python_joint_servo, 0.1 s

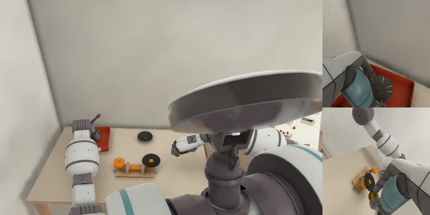R joints 51 62 -43 132 62 -46 -32, 568 -139 175, 49 6 -87, 13 98 14, 7, tips 22 39 153, 24 76 155, 9 56 79. L joints 58 13 -11 72 13 -62 48, 959 234 62, 25 -40 -88, -85 -53 0, 49, tips 22 -7 153, 22 -98 154, 9 -56 79. Torso joints 491. Base. Camera -144 243 980, 77 -30 -57, -34 -94 4
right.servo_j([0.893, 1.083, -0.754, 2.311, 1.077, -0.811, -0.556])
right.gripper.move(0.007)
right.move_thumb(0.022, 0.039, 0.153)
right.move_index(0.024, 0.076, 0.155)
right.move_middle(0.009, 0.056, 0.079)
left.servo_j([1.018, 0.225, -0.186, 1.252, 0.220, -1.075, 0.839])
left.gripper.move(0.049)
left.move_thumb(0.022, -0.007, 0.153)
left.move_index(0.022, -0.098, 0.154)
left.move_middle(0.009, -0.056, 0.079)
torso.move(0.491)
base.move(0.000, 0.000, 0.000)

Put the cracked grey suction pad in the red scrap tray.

right.gripper.move(0.000)
right.move_thumb(0.023, 0.051, 0.150)
right.move_index(0.025, 0.066, 0.152)
left.servo_j([1.020, 0.215, -0.190, 1.225, 0.210, -1.050, 0.841])
left.gripper.move(0.034)
left.move_thumb(0.023, -0.016, 0.153)
left.move_index(0.023, -0.090, 0.153)
left.move_middle(0.009, -0.055, 0.079)
